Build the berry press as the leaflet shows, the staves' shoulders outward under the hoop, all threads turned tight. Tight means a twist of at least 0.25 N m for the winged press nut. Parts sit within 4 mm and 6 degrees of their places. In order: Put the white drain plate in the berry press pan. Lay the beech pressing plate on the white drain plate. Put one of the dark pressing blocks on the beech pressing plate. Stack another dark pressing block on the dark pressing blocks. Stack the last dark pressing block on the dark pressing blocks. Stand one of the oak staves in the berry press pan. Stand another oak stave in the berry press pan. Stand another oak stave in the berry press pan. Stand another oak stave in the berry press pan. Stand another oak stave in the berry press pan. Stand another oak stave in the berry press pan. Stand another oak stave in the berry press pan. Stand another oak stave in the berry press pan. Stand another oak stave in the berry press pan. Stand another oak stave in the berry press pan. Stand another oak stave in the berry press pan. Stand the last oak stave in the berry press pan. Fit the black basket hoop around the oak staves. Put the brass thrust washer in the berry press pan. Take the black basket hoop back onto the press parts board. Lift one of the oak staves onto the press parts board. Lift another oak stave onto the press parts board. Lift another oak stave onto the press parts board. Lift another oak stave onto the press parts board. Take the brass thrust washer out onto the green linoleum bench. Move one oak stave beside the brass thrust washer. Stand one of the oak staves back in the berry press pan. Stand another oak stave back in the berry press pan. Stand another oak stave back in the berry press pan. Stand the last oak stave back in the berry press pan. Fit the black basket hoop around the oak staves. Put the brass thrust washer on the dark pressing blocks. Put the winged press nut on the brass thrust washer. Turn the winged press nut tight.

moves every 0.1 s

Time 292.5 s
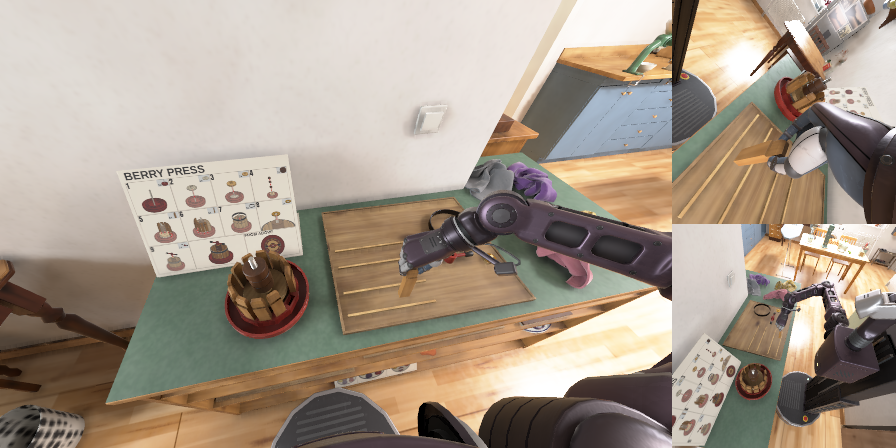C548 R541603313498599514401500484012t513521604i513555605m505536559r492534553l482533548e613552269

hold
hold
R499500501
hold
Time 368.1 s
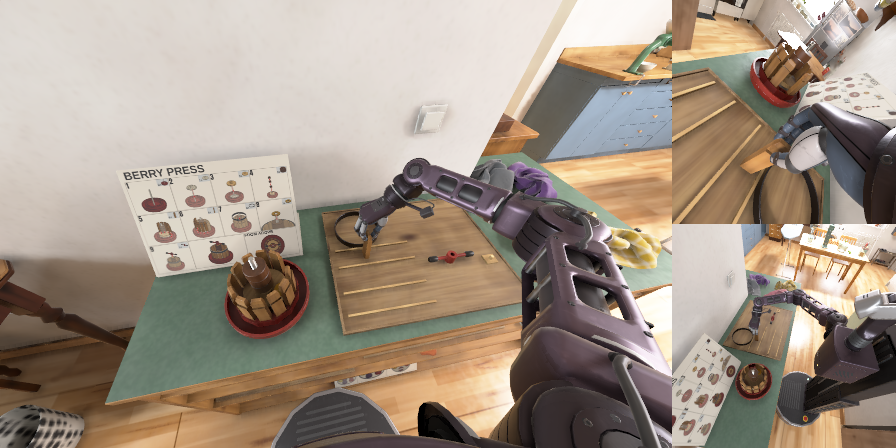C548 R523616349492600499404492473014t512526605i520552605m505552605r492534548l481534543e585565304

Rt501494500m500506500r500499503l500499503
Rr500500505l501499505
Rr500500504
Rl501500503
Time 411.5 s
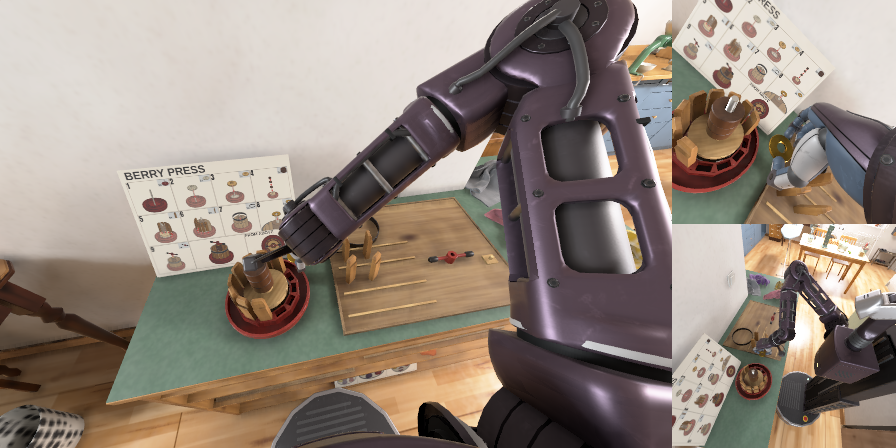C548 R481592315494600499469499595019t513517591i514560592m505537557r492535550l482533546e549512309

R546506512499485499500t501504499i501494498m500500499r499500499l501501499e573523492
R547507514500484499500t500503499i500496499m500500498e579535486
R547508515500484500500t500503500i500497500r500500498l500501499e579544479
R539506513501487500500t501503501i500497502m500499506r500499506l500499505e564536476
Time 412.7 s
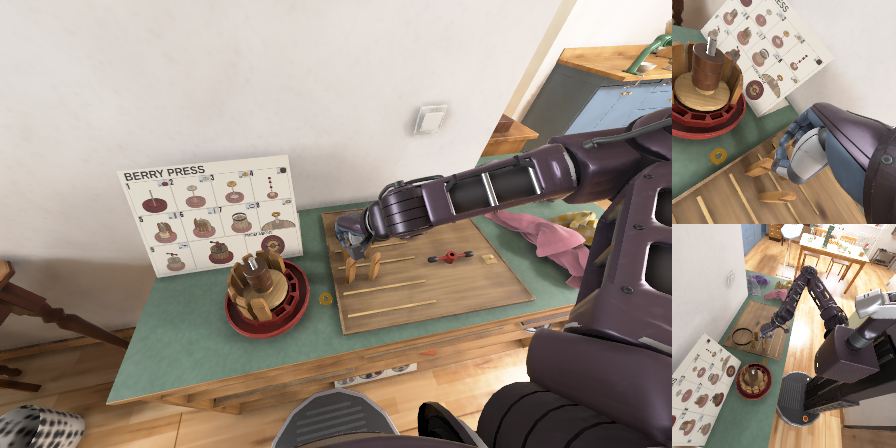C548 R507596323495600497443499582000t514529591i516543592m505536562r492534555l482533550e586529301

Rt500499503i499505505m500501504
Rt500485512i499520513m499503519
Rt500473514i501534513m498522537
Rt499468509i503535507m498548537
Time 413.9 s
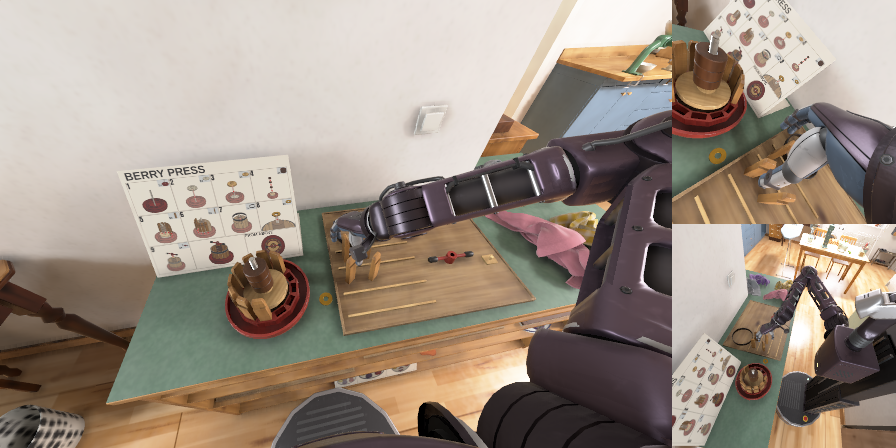C548 R507597323495600498441499581068t513499605i520579605m505581605r492534555l482533550e587531301

R507520511506486500500t500511500i500488500m500488500e514526495
R507523511506486501500t500513500i500488500m500488500e513525494
R506523509506487501500t500514500i500488500m500488500e510523495
R504518506504492501500i500495500m500489500
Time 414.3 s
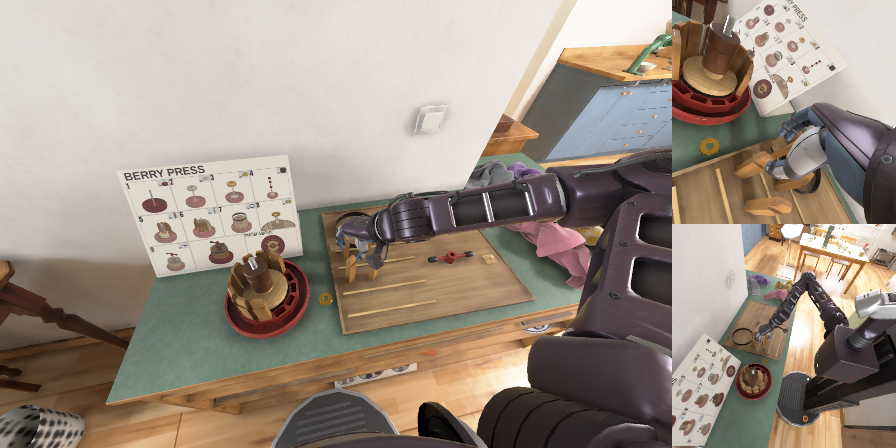C548 R510605328494600504427492568033t513517605i520561605m505564606r492534555l482533550e592540299

R501512503502496500500t500503500i500495500m500494500
R500506501t500499500i500499500m500499500
R499502499t500505499i500495499m500498499r500500499l500500499
Rt500501500i500499500r500501500l500499500
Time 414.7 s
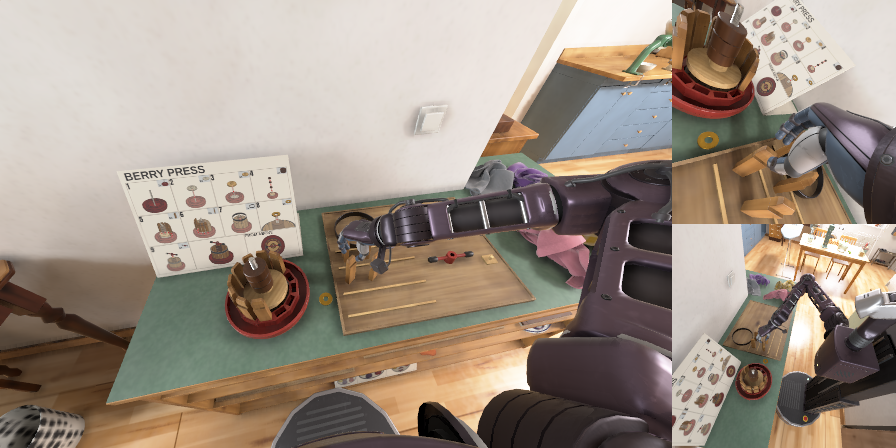C548 R510609329494600506424491565024t513521604i520557605m505559605r492534555l482533550e593543299

Rt500505499i500497500m500496499r500500499l500500499
Rt500499500i500501500m500499500r500500501l500500501
Ri500501500
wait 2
R498500500
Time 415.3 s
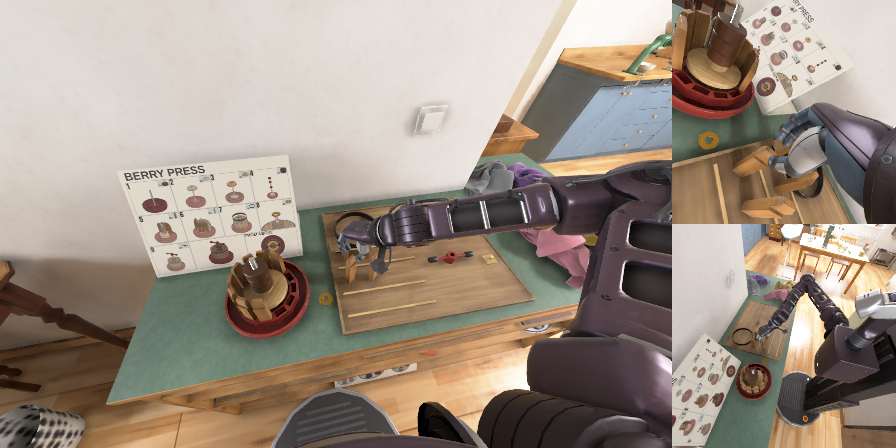C548 R510609329494600506424491565021t513522604i520557605m505556605r492534556l482533551e593543299

hold
hold
hold
R499503498
R500507498500499500500
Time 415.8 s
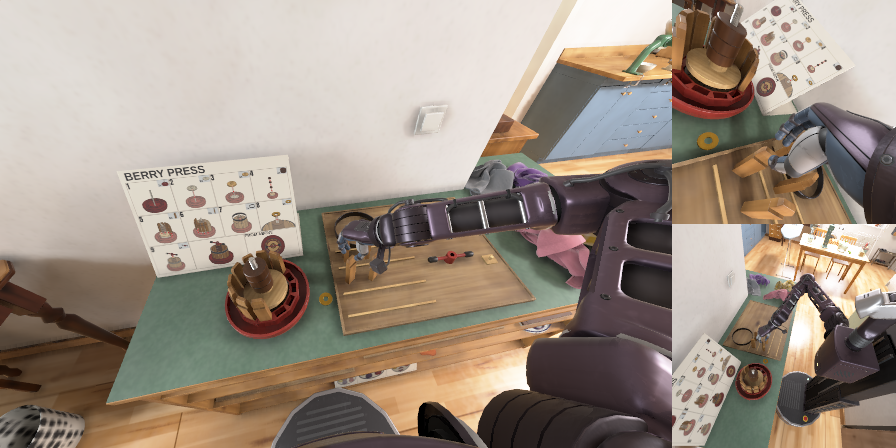C548 R510609329494600506424491565022t513522604i520557605m505556605r492534556l482533551e592543300

R500513498
R500515498
R499514498
R499510499
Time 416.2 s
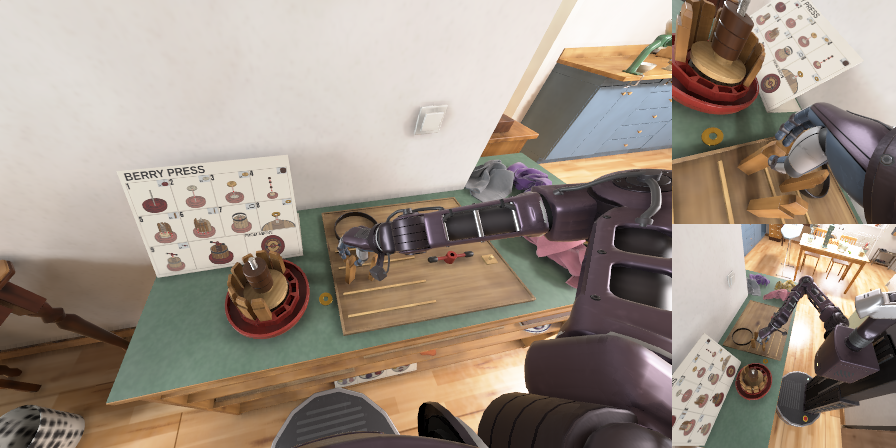C548 R510614329493600506424491564022t513522604i520557605m505556605r492534556l482533551e592546300

hold
hold
R499500499
Rt500504500i500495500m500496500
hold
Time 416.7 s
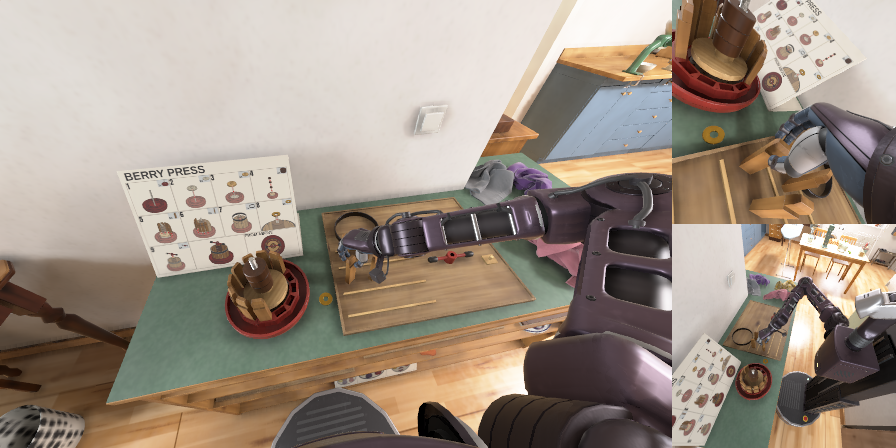C548 R510616329493600506424491564020t513523604i520556605m505555605r492534556l482533551e592547300

Rt500504500i500495500m500496500
Rt500504500i500495500m500496500
Ri500495500m500496500
Rt500503500i500495500m500496500
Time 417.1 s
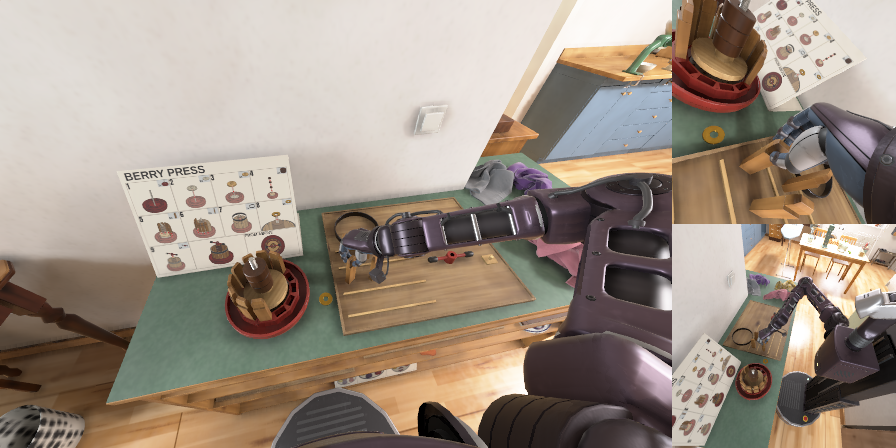C548 R510616329493600506424491564009t513528604i520549606m505550605r492534556l482533551e592547300

Rt500504500i500494500m500496500
Rt500499500i500499500
Rt500506498i499497498m500498499r500500499l501500499
Rt501512496i498495498m500497498r500500497l501500498
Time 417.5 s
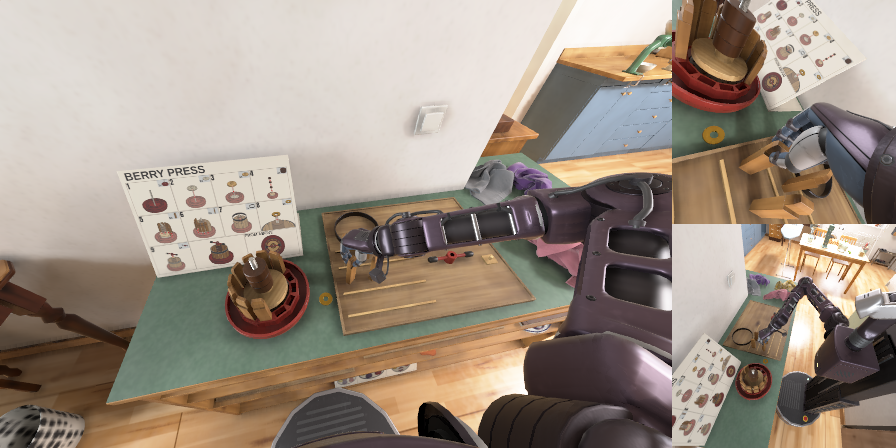C548 R510616329493600506424491564008t513527605i521547606m505547605r492534556l482533551e592547300

Rt502517494i498493497m500495497
Rt502515495l501500498
R499497500i498492497m499493497r500500498l500500498
R499494499r500500498
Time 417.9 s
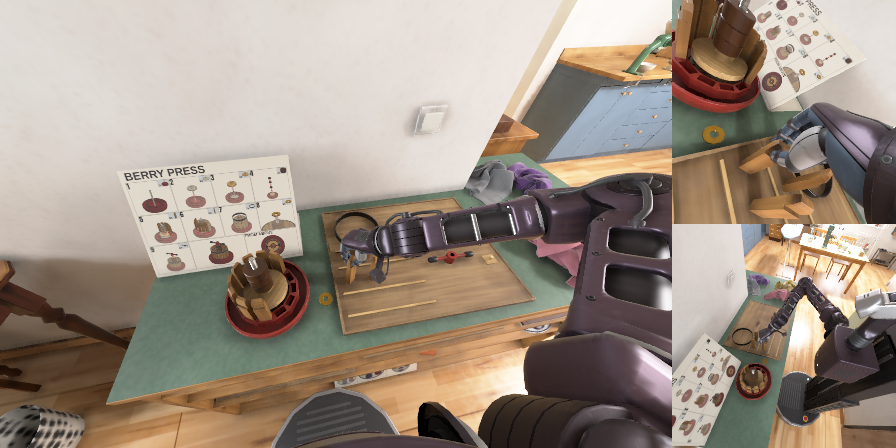C548 R510616329493600506424491564005t513529604i520547605m506548605r492534553l483533548e592547300

R499489499r500500498l500500498
R499485499
R499482500r500500498l500501498
R499481500
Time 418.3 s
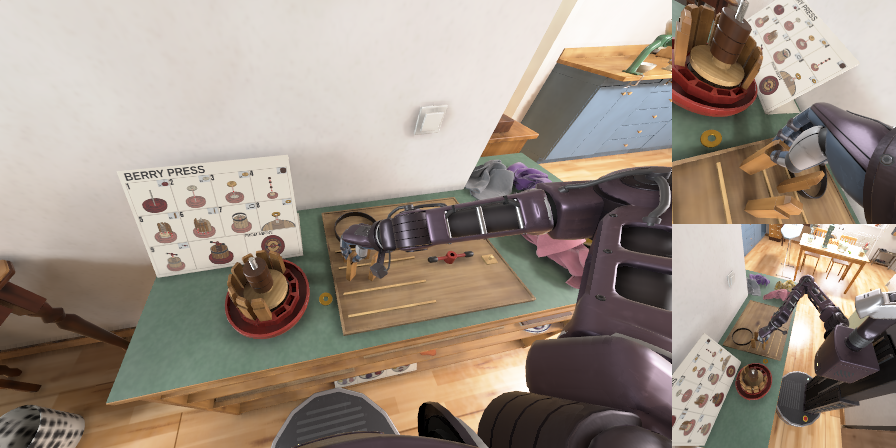C548 R510611329493600506424491564005t513529604i519547606m505547605r492534551l482533546e593544299

R499483499
R499486499m500494497r500501498l500501498
R499490499
hold
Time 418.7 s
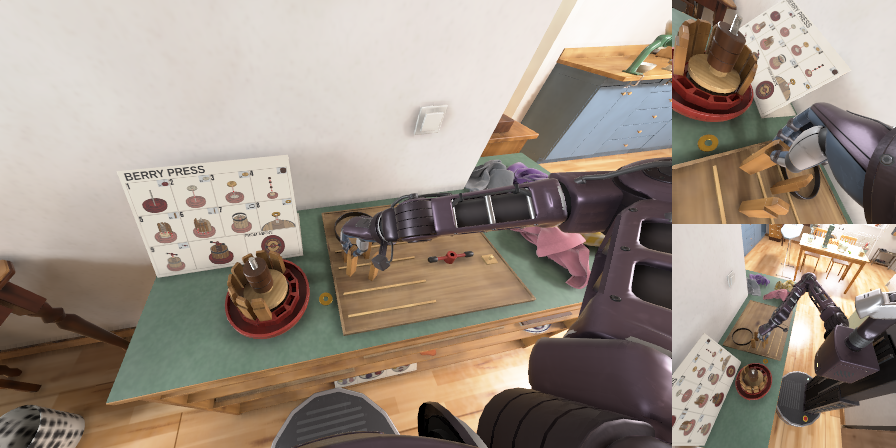C548 R510605329493600506424491564005t513529604i519547606m505547605r492534548l482535544e593541298

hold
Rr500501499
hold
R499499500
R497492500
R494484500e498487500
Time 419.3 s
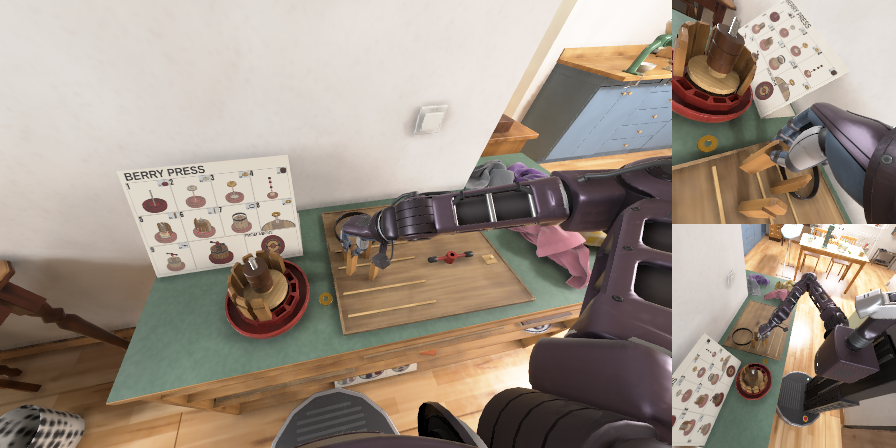C548 R510604329493600506424491564005t513529604i519547606m506547605r492535547l482535543e593540298

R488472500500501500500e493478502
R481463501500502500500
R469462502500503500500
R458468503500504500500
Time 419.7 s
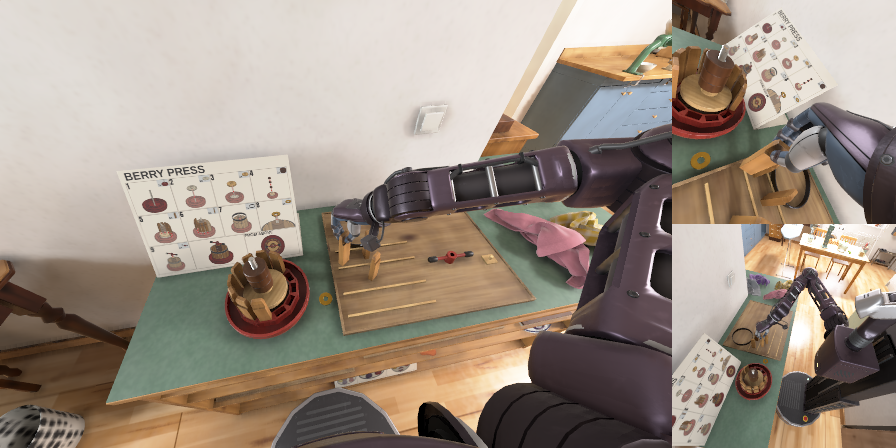C548 R503591329493600506425491566005t513529604i519547606m506547605r492535547l482535543e588531301

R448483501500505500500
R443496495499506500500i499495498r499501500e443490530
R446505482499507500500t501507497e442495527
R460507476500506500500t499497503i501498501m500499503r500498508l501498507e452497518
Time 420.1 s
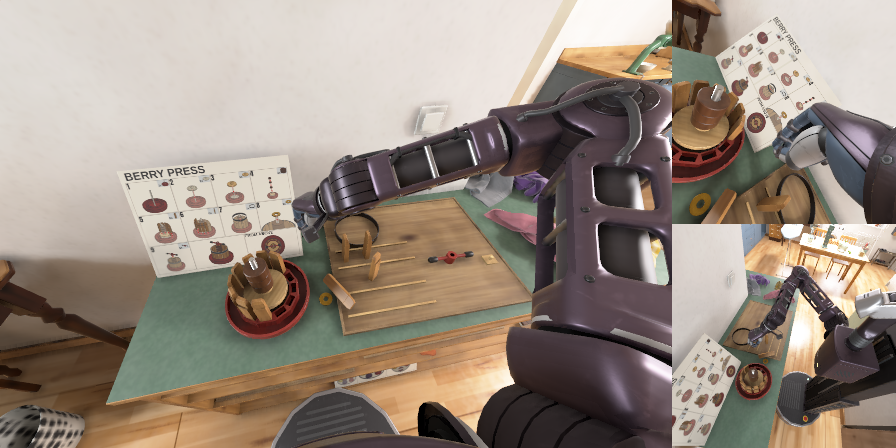C548 R483588327494600505431492572000t513537602i519543604m505543603r491536547l482535543e567526311

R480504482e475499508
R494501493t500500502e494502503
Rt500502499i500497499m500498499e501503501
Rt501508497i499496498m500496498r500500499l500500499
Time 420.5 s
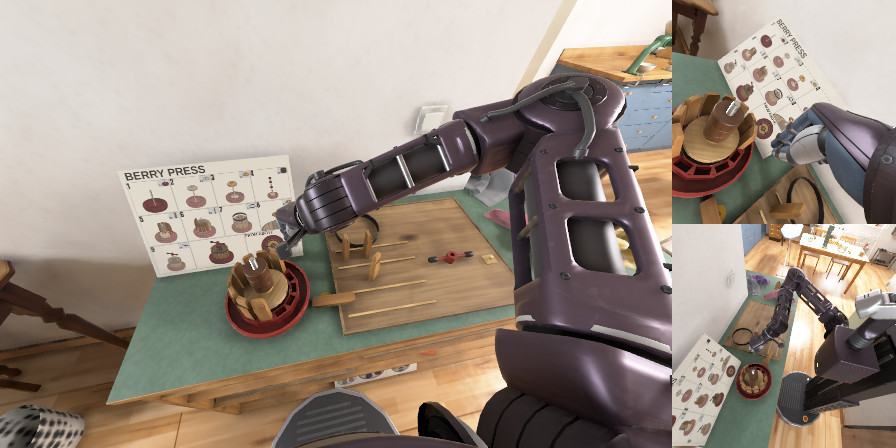C548 R478589323494600506433492574000t513534605i520542606m505542606r492534555l482533550e561527314

Rt501511496i498495498m499495497r500500498l500500498
Rt500505499i499498499m500498499
R502501501500497500500t500502500i499500500m500501500
R506503504500493500500t500494500i501508501m501508500r500500501l500500501
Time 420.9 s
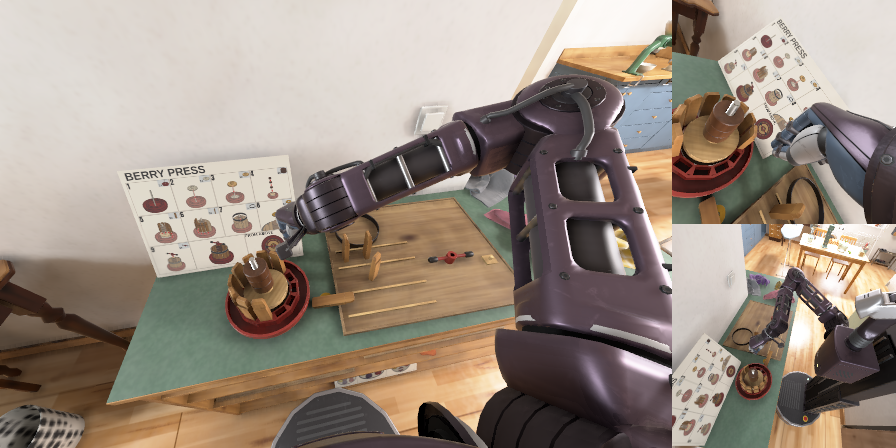C548 R479589323494600506432492573000t513535605i520542605m505542605r492534553l482533548e562527313

R513507510500485500500t500488500i501512500m500511500r500500502
R519511515500478500500t500487500i500512500m500513500
R522512517500475500500i500509499l500500501
R521511516500476500500e517492489
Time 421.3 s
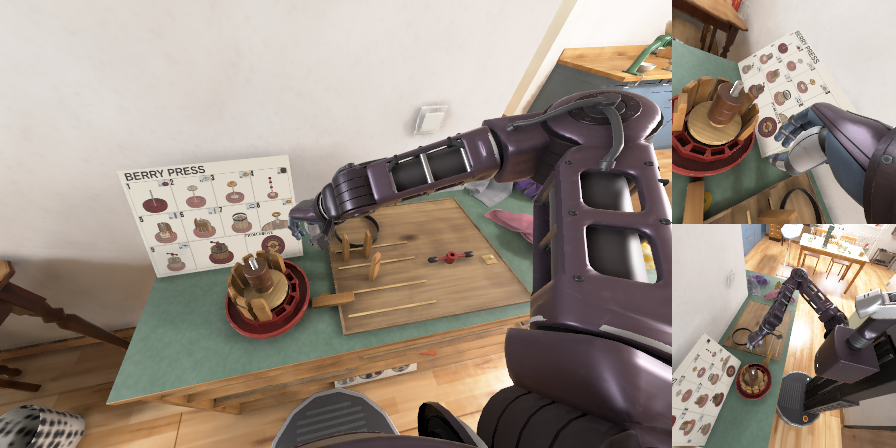C548 R484593328493600504418492557017t513524604i520554606m505554605r492534555l482533549e572530310

R519510515500477500500i500502500e508486491
R518509516501479500500e509497494
R519510518501478500500e518524498
R521512518501476500500e523546500
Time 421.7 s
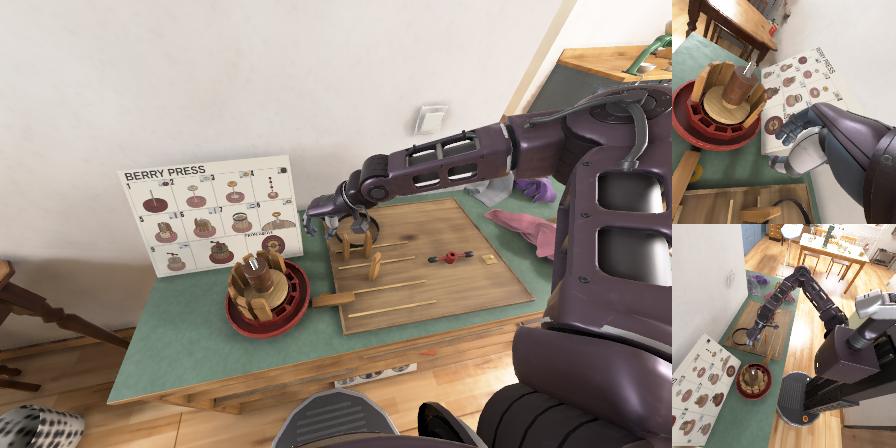C548 R493597335493600502404492527022t513522604i520557605m505557605r492534555l482533550e576530308

R522512517500474500500e520553500
R524514518500472500500
R524517519500470500500
R521518516501474501500
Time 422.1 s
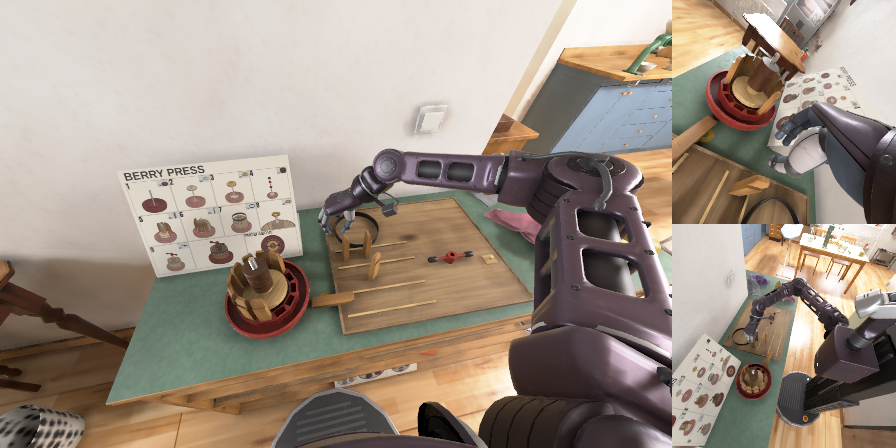C548 R502602342492600499401492492022t513522604i520557605m505557605r492534555l482533550e580548309

R515517512501480501500
R509513507501488500500
R504509502
R500505500
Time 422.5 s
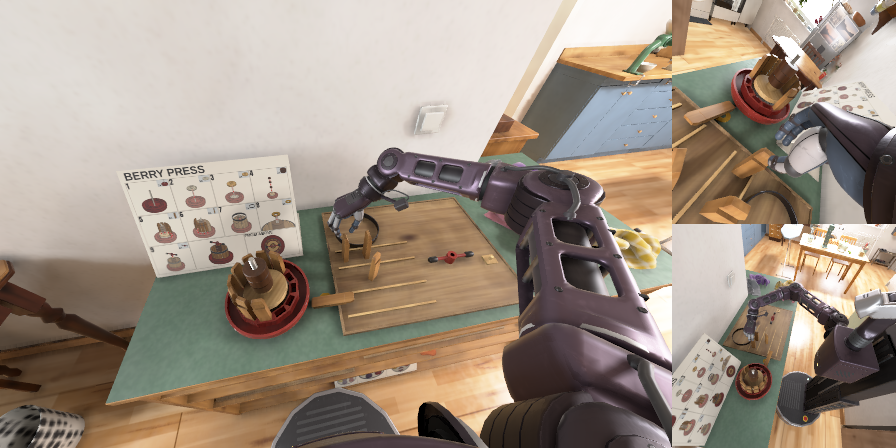C548 R506608346491600497404491473022t513522604i520557605m505557605r492534555l482533550e578554310

hold
R499500499
hold
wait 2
R500503499500499500500
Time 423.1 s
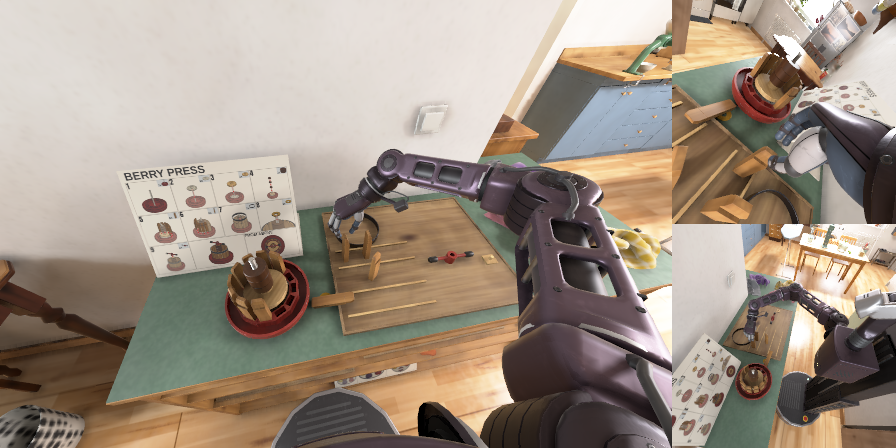C548 R506609346492600498404491473022t513522604i520557605m505557605r492534555l482533550e578554311

R500507499
R500512498
R500514498
R500513499
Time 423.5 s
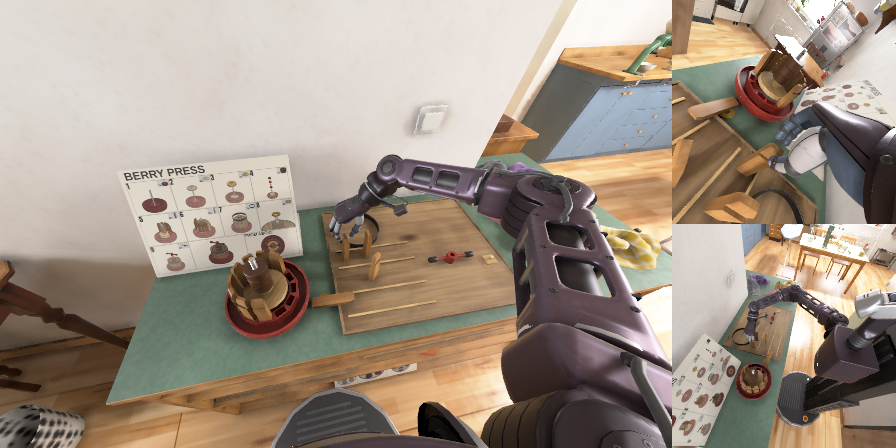C548 R507613346492600498404491472022t513522604i520557605m505557605r492534555l482533550e577556311

R499510499
R499505499e498500501
hold
hold
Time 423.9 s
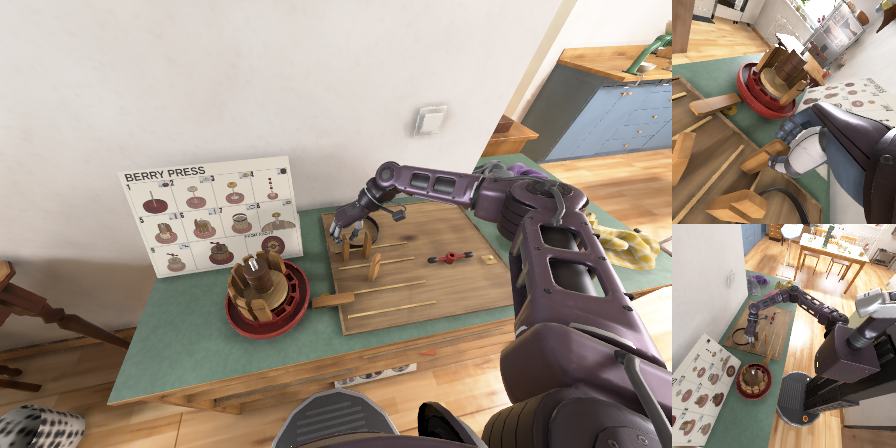C548 R507616346492600497404491472022t513522604i520557605m505557605r492534555l482533550e577558311

hold
Rt500505500i500495500m500495500
hold
Rt500505500i500494500m500495500
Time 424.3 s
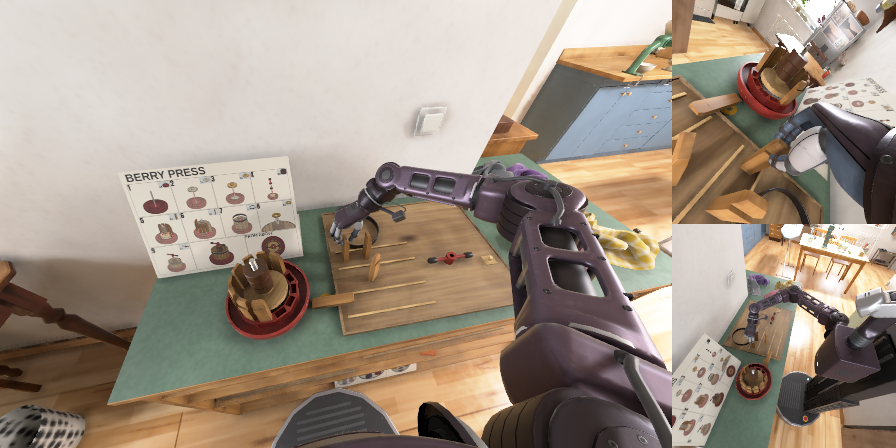C548 R507617346492600498404491472015t513525604i520553606m505553605r492534555l482533550e577558311

Rt500504500i500494500m500495500
Rt500504500i500494500m500495500
Rt500504500i500494500m500495500
Rt500499500i500499500
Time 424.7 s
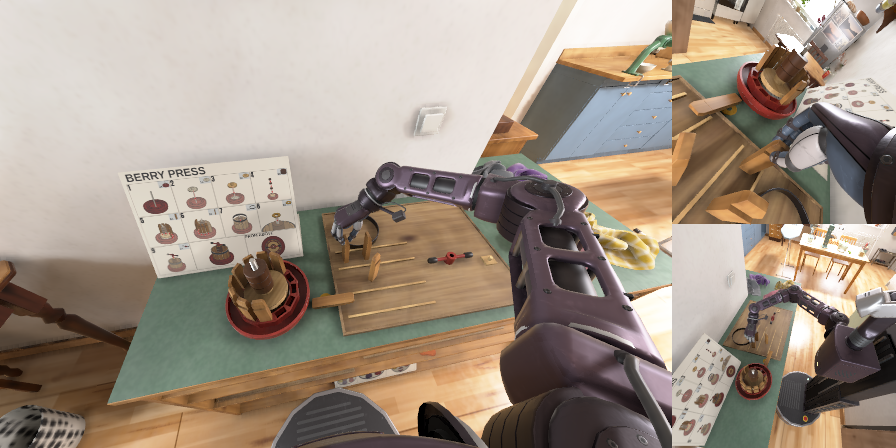C548 R507617346492600498404491472008t513528605i520548606m505549606r492534555l482533550e577558311

Rt500506498i499497499m500498499
Rt501513495i498495497m499496497r500500498l500500498
Rt501517494i498493497m499495497l501500498
R499499499m499494497r500500497
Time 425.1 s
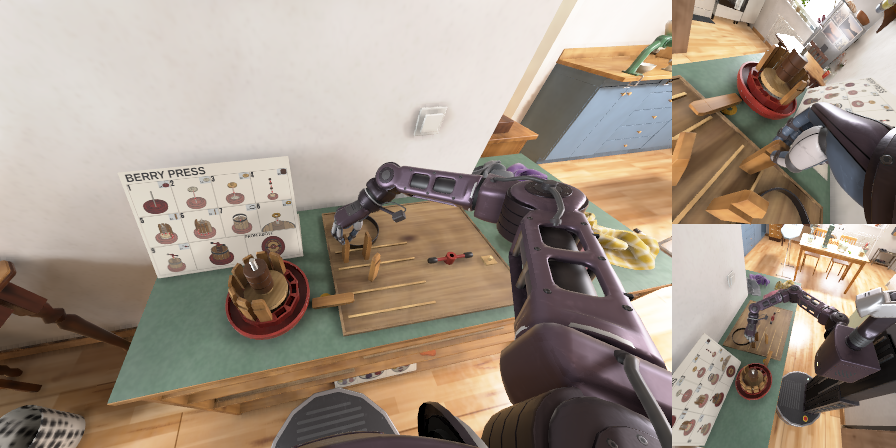C548 R507617346492600498404491472006t513529604i520547605m505548605r492534554l482533548e577558311

R499496499i499492497m500493497l501501498
R499491499t502514495r500500498
R499486499r500500498l500500498
R499483499
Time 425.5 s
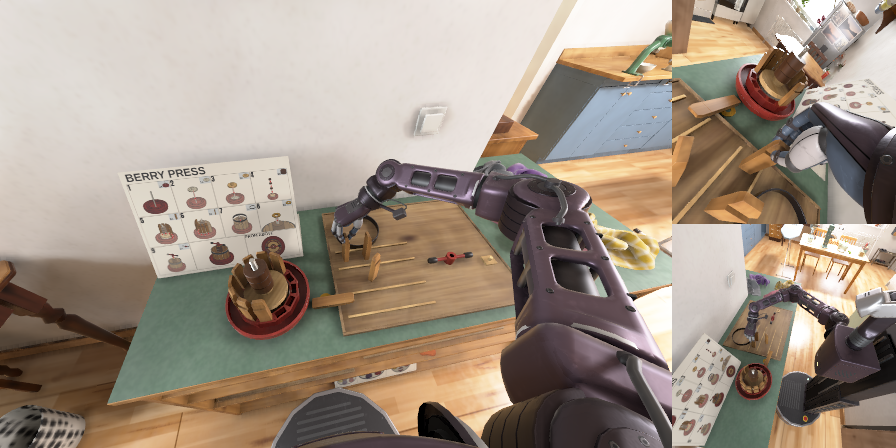C548 R507614346492600498404491472005t513529604i520547605m506548605r492534551l483534546e577557311

R499481499r500500498l500500498
R499481499
R500484499
R500488499r500501498l500501499
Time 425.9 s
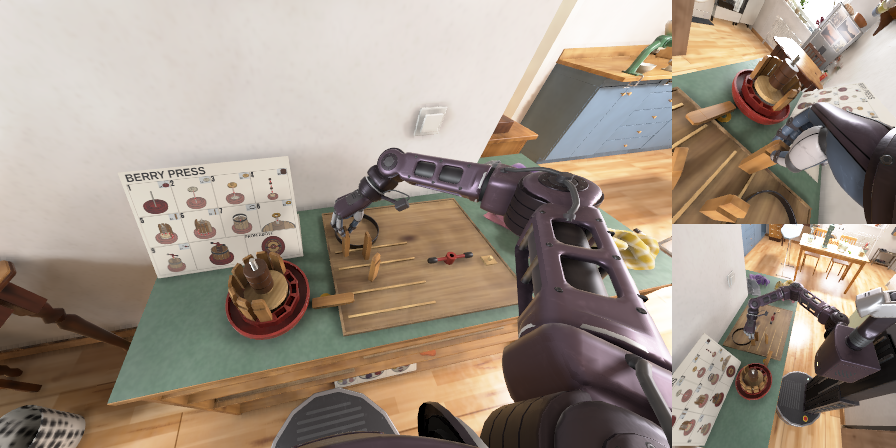C548 R507607346492600498404491472005t513529604i521547605m506548605r492533549l482534544e578554310

R500493499
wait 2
R499499499
Rr499501499l500501499
R495499497500499500500
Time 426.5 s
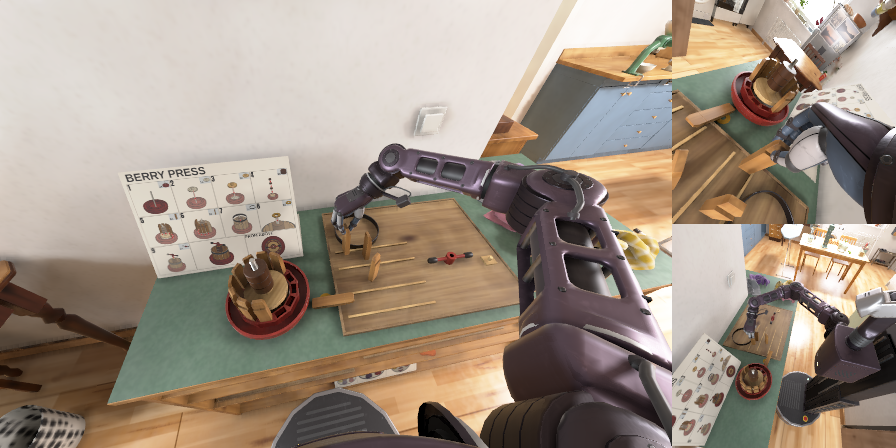C548 R507606346492600498404491472005t513529604i521547605m506548605r492534548l482534544e578553310

R489498493500497500500
R479497487500493500500e489495507
R467496481501490500500
R455494474501486500500
